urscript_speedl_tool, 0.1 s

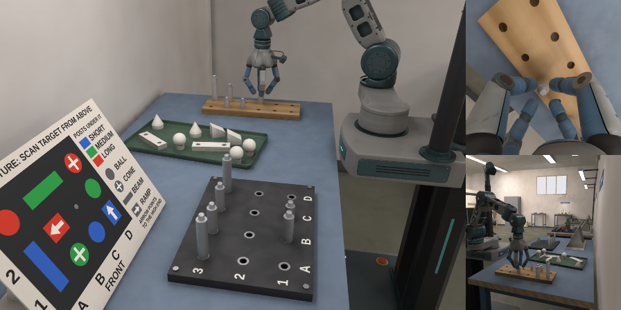R 104 495 1443, 0 100 0, -100 0 -2, 33, tips 0 -25 158, 26 0 157, 0 26 157, -26 0 158. Base. Camera 571, 0 47 88, 100 0 0

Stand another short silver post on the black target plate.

speedl(in_tool([0.003, 0.001, 0.071, 0.00, 0.00, 0.00]), a=5)
rq_move(202)
set_thumb([0.000, 0.000, 0.000])
set_index([0.000, 0.000, 0.000])
set_middle([0.000, 0.000, 0.000])
set_ring([0.000, 0.000, 0.000])
set_base([0.000, 0.000, 0.00])
